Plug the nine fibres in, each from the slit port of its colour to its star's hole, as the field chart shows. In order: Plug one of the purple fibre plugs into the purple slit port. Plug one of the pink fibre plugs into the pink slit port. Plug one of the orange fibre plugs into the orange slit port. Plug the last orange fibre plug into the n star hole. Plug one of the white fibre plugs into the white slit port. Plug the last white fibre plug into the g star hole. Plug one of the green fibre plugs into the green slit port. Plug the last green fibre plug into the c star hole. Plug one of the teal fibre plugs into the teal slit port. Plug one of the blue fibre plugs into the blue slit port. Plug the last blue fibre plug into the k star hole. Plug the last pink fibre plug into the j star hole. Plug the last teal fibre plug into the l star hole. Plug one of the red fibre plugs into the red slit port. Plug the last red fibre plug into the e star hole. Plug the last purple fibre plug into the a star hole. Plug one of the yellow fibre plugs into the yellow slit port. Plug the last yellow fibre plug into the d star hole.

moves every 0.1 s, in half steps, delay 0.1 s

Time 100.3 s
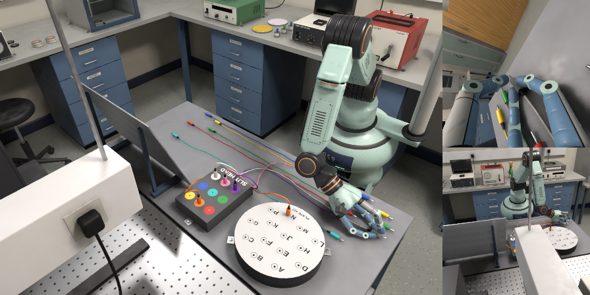C538 R596686387563550441463586534014t500477647i511500644m489500643e577577457

hold
hold
hold
hold
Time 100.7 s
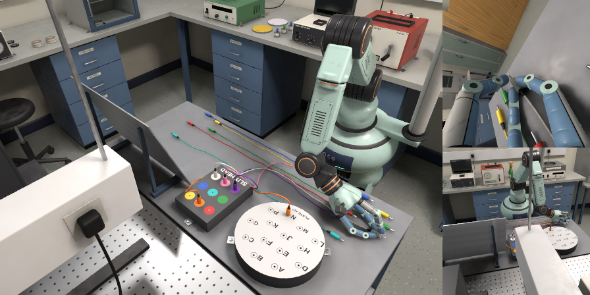C538 R596685387563550441463586534014t500477647i511500644m489501643e577577457

R495486504
R490468507498500501500
R482450513501496509500
R473438514505490521500
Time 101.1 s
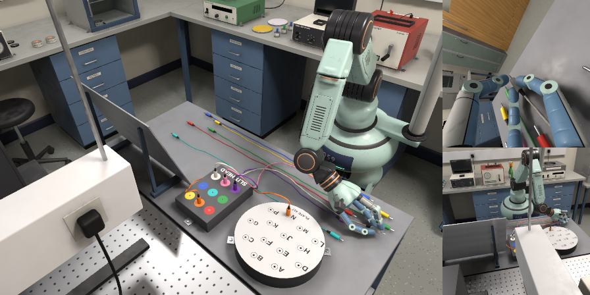C538 R594679389562552442461585534014t500477647i511500644m489501643e579572462

R458434513507484534500
R439434512509480543500
R429444507511478546500
R425456505512478548500
